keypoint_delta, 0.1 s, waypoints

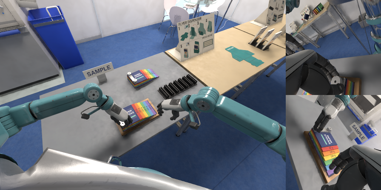R 116 518 271, 0 100 0, -86 0 52, 39, tips 15 20 124, 21 74 126, 4 74 125. L -103 557 247, 0 100 0, -96 0 29, 16, tips 18 -31 124, 21 -63 125, 4 -62 125. Base. Camera 636, 0 79 61, 100 0 0

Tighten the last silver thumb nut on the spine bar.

R501500501503500497495500501t500500500m500501500 L501500501517500503484500499t496480493i499516494m501506497 B500500500
